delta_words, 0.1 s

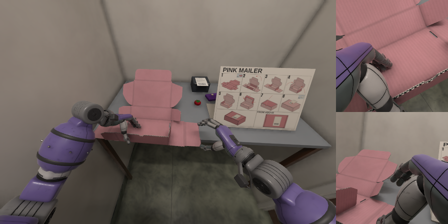R 139 384 265, -59 65 49, -2 -62 79, 74, tips 15 3 124, 21 91 125, 4 92 125, -12 92 122. L -165 443 317, 30 93 -22, -20 -17 -97, 92, tips 16 6 123, 21 -101 126, 4 -103 125, -13 -104 121. Base. Head 4 44. Camera 475, 0 69 72, 100 0 0

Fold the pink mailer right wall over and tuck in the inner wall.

R left 1 down 14 near 1 tipaway 8 cw 2 tipright 4 open 1t500500500m500501500r500500500 L left 1 down 20 near 3 tipnear 5 ccw 1 close 1t500500500i500498499m499500501r489498500 B500500500
